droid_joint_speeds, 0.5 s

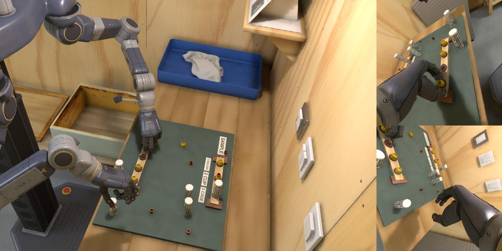R joints 82 54 -86 129 43 -78 -3, 418 -249 165, 18 -27 -94, 83 55 0, 29, tips 15 25 125, 24 69 125, 6 69 125, -10 40 66, -21 39 59. L joints 56 65 -109 106 65 -44 -9, 406 82 43, 0 0 -100, -45 89 0, 30, tips 15 -25 124, 24 -70 125, 6 -69 125, -10 -39 63, -22 -39 56. Torso joints 652. Base. Camera 624 -722 996, -6 70 -71, 98 18 10

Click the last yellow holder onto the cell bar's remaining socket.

[0.00, 0.00, 0.00, 0.00, 0.00, 0.00, 0.00, 0.70, 0.000, 0.000, 0.000, 0.000, 0.000, 0.000, 0.000, 0.000, 0.000, 0.000, 0.000, 0.000, 0.000, 0.000, 0.000, -0.04, 0.13, 0.19, -0.02, 0.23, -0.11, -0.07, 0.69, 0.000, 0.000, 0.000, 0.000, 0.002, 0.000, 0.000, 0.000, 0.000, 0.000, -0.001, 0.002, -0.001, 0.000, 0.006, 0.000, 0.000, 0.000, 0.000]
